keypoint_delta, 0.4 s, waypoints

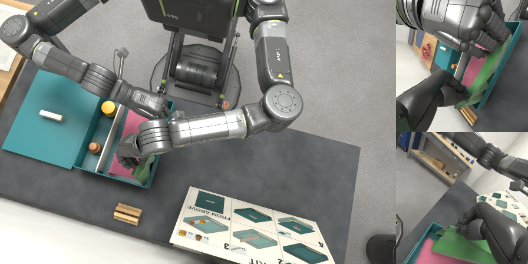R -109 853 290, 20 98 -5, 94 -21 -27, 0, tips 14 41 125, 23 52 126, 3 51 126, -13 47 122, -27 49 109. L -165 840 135, 0 90 -44, 79 -27 -55, 0, tips 14 -42 126, 23 -52 126, 3 -51 127, -12 -47 122, -27 -49 109. Base. Camera 982, 0 97 25, 100 0 0

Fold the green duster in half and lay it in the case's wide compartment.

R502507500t503521491i498487495m500495497r500500500l500500500 L502509500504499497497501502t503477492i497515494m501508496r500500500l500500500 B500500500
